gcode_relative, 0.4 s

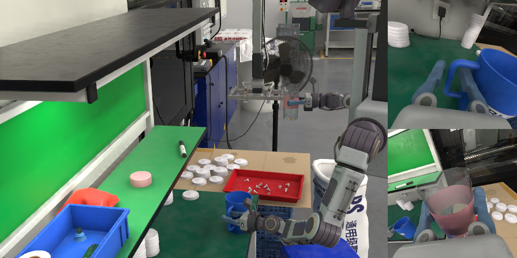R 468 -337 381, 91 42 0, 42 -91 1, 69. L 471 210 91, 100 0 -9, 0 -100 0, 24. Base. Camera -236 1458 937, 53 -78 -33, -84 -55 -4

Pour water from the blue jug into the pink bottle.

T1 G91 G1 X0.0 Y0.0 Z0.0 A0.0 B0.0 C0.0 S32.0
T2 G91 G1 X0.5 Y-0.1 Z-0.2 A0.0 B0.0 C0.0 S0.0
